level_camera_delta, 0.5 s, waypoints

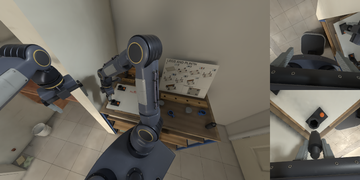R -201 578 383, -12 99 -9, 59 0 -81, 32. L -284 361 213, 0 100 0, 69 0 73, 110. Base. Head -46 52. Camera 727, 0 79 61, 100 0 0

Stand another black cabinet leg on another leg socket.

R509511507500500500492 L500500500 B500500500 E500500
